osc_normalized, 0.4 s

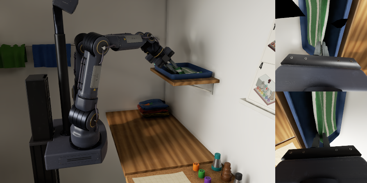R 558 -80 469, 72 -7 -69, 69 -1 72, 11. L 558 79 469, 72 -13 -69, -69 0 -72, 4. Base. Camera 59 -1348 729, 21 94 -27, 97 -22 -1

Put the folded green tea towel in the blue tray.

[-0.017, -0.003, -0.004, -0.003, 0.023, 0.001, 0.87, -0.022, 0.003, -0.006, 0.002, 0.019, -0.001, 0.98, 0.000, 0.000, 0.000]
